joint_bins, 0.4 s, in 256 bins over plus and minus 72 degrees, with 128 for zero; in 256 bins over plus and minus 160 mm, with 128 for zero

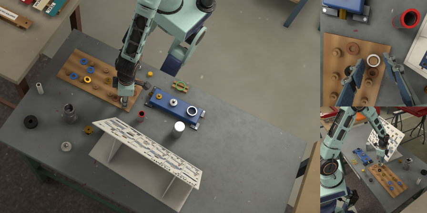R joints -23 35 -4 115 5 31 64, 444 146 41, -1 0 -100, 75 66 -1, 46. Torso joints 354. Base. Camera 978 559 1495, -38 -18 -91, -64 75 12

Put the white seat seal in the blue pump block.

128 128 128 128 128 128 128 41 128 128 128 128
